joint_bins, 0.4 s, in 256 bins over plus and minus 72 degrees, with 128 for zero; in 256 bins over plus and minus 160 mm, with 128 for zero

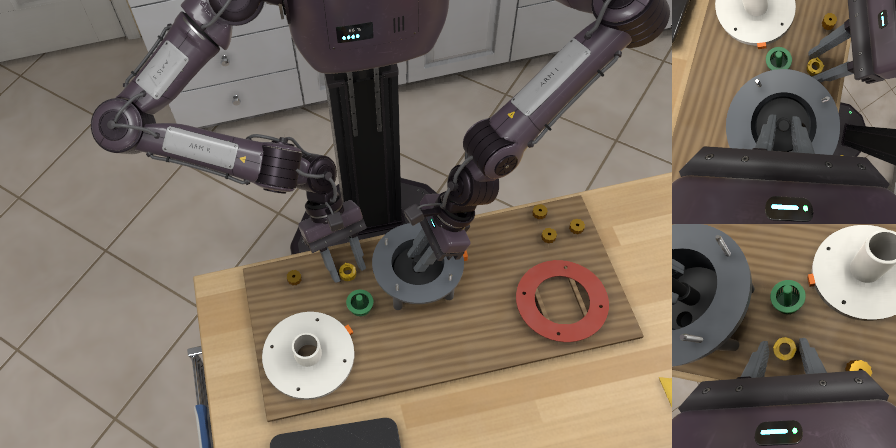R joints 43 56 -73 126 -47 -54 -69, 427 -123 28, 52 15 -84, 27 -96 0, 44. L joints 107 28 -127 107 -31 9 -93, 467 4 87, 7 -45 -89, -99 -15 0, 21. Torso joints 832. Base. Camera 1159 -160 1366, -53 2 -85, 17 98 -8

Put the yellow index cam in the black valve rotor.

128 128 128 128 127 129 129 0 128 128 128 128 128 128 128 80 128 128 128 128
